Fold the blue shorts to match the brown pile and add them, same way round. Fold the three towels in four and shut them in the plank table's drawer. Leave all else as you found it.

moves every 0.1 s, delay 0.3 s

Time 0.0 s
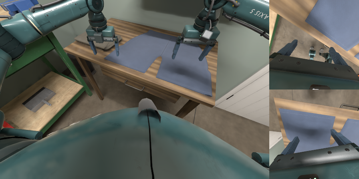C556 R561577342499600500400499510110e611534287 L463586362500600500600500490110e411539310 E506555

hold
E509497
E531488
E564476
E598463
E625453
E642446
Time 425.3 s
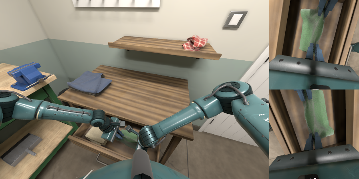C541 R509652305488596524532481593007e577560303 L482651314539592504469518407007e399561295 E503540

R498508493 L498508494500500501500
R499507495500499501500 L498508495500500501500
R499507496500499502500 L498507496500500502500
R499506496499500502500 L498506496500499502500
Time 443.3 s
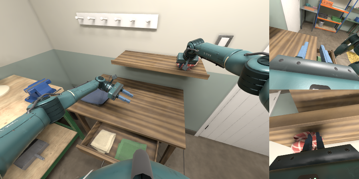C541 R585585409513580558402500521012e585538303 L495613356589535469467500406040e425575304 E503540

R499505500499500501497
hold
R499505500499500500505
hold
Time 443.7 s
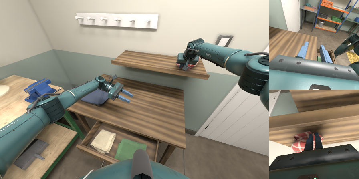C541 R585585409513580558402500521002e585538303 L495613356589535469467500406040e425575304 E503540

R499505500499499500495
hold
hold
hold
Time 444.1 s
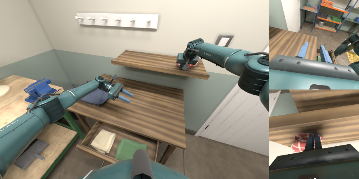C541 R585585409513580558402500521002e585538303 L495613356589535469467500406040e425575304 E503540

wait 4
R499496499498501500500
R499490497498502501500
R498483496498503501500
R499480495498503500500
R498478495498503500500
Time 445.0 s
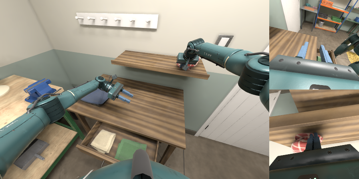C541 R584584408513581557402500522002e584537302 L495613355588535469467500406040e425574304 E503540

R498477494498503501500
R498477493498503501500
R498475492498503501500
R497475491498505501500
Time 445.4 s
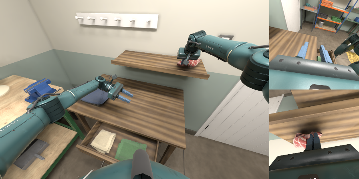C541 R584576406514583554403500526002e584532302 L495613355589535469467500406040e425574304 E503540

R496474490498507503500
R495472488498508504500
R495470486498508505500
R495469484498509505500
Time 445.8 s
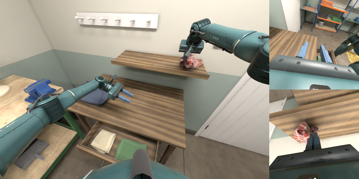C541 R582565403516585551405499532002e583526301 L495613355589535469467500406040e425574304 E503540

R493470483498510506500
R492472482499510506500
R492475481499510506500
R493481481498510506500
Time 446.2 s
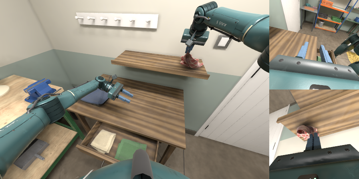C541 R580553396516587546410493543002e584518298 L495613355589535469467500406040e425574304 E503540

R493486482497510506500
R493490482497510506500
R492491482498510506500
R492492481498511506500
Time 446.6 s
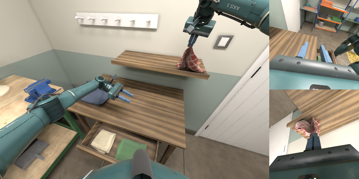C541 R577543388514590542418486556002e586513295 L495613356589535469467500406040e425574304 E503540

R492492481498511506500
R492493481497511506500
R492493482497510506500
R492494482498510506500
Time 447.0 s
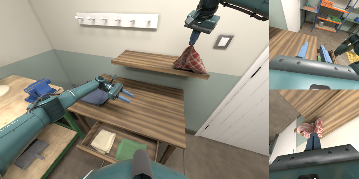C541 R573539381512592537429482568002e590510292 L495613355589535469467500406040e425574304 E503540

R492495482498511507500
R492496482497511507500e506493492
R492496483497511506500
R492498483497511506500
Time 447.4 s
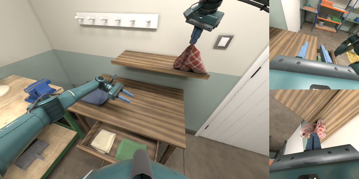C541 R570537373509594533442478578002e593508289 L495613355589535469467500406040e425574304 E503540

R492499484498510506500
R493499485498510506500
R493500486498510506500
R493500487498510506500
